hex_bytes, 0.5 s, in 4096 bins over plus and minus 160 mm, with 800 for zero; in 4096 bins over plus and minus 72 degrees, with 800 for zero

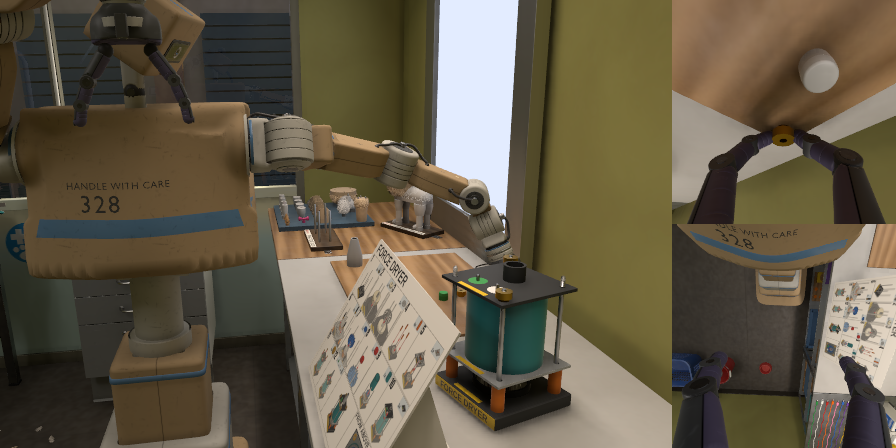R -287 52 823, 0 100 0, 99 0 17, 126, tips 0 -74 146, 0 74 147. L 435 551 1224, 39 88 -27, 57 0 82, 19, tips 0 17 146, 0 -18 146. Base. Camera 576, 0 26 97, 100 2 0

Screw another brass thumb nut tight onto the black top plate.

8037F97FE80080080000080080080080080080066655943D785806725F80800800800800800800800800800
